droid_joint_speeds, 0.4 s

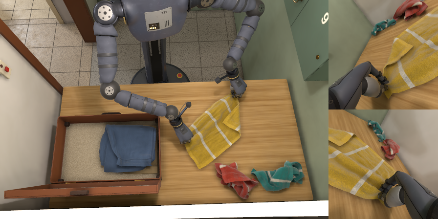R joints 57 16 -90 75 31 -46 53, 582 16 39, 1 1 -100, 90 44 1, 0, tips 17 40 124, 21 55 126, 5 52 126, -12 47 122, -27 49 110. L joints 5 63 -44 115 8 -63 86, 417 356 39, 0 0 -100, -90 -44 -1, 0, tips 13 -38 125, 22 -50 126, 8 -51 125, -13 -47 121, -28 -49 109. Torso joints 803. Base. Camera 900 -164 1402, -35 7 -94, 26 97 -2

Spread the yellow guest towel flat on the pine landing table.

[0.11, 0.00, 0.05, 0.08, -0.04, -0.07, 0.08, 1.00, 0.000, 0.000, 0.000, 0.000, 0.000, 0.000, 0.000, 0.000, 0.000, 0.000, 0.000, 0.000, 0.000, 0.000, 0.000, 0.09, 0.11, 0.09, 0.08, 0.08, -0.02, -0.08, 1.00, 0.000, 0.000, 0.000, 0.000, 0.000, 0.000, 0.000, 0.000, 0.000, 0.000, 0.000, 0.000, 0.000, 0.000, 0.000, 0.001, 0.000, 0.000, 0.000]
